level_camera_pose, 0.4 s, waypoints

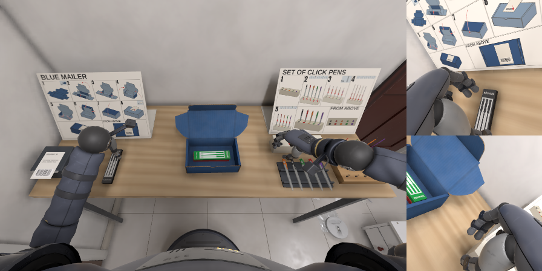R 284 529 312, -8 98 16, -44 -18 88, 32, tips 15 23 125, 23 70 126, 7 70 125, -10 40 66, -21 39 60. L -345 560 335, -2 100 -1, 65 0 -76, 62, tips 15 -8 125, 24 -85 126, 6 -85 126, -10 -40 66, -22 -39 60. Base. Head 0 54. Camera 671, 0 81 58, 100 0 0
R571632328492598516456482588032t500500500i500500500m500500500r500500500l500500500 L414640334498600499565500424062t500500500i500500500m500500500r500500500l500500500 B500500500 E500500

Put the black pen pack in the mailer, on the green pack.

R571632328492598516456482588031l501500500 L404637326500600500593500464062
